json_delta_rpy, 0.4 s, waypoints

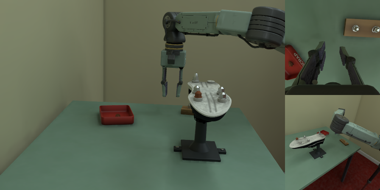R 665 -184 91, 1 0 -100, -89 45 -1, 35. Base. Camera 1123 998 399, -27 -93 -25, -96 28 3

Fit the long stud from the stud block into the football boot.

{"arm": {"position": {"x": -80.5, "y": -9.3, "z": -1.6}, "rotation": {"roll": 0.2, "pitch": 0.4, "yaw": -2.3}}, "base": {"forward": 0.2, "left": 0.2, "turn_left": 0.0}}
